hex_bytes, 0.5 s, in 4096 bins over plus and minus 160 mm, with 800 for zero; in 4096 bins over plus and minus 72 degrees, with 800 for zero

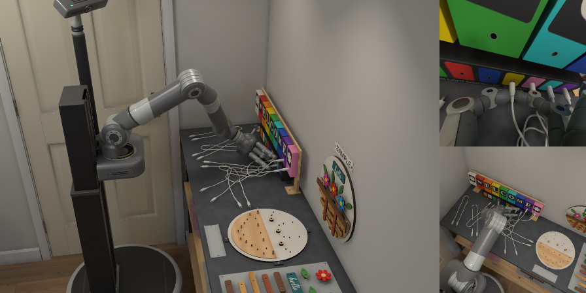R 231 1259 2049, 81 58 -6, 12 -27 -96, 5, tips 0 -16 157, 30 126 156, 0 12 159, -30 117 163. Base. Camera 2144, 0 50 86, 100 1 0

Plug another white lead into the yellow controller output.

88180F87E800800800FFF800800800800800800800800800800800800800800800
